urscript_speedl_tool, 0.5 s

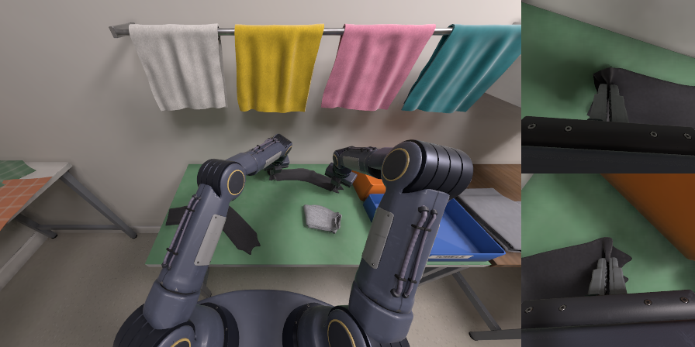R 349 602 525, 23 94 25, 74 0 -67, 3. L 60 603 606, -7 95 31, 98 0 20, 3. Base. Head 0 45. Camera 622, 0 71 70, 100 0 0

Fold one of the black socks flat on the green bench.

speedl(in_tool([-0.013, 0.016, -0.086, 0.00, 0.00, 0.00]), a=5) # right
rq_move(252) # right
speedl(in_tool([-0.013, -0.024, -0.086, 0.00, 0.00, 0.00]), a=5) # left
rq_move(251) # left
set_base([0.000, 0.000, 0.000])
set_head([0.00, 0.00])
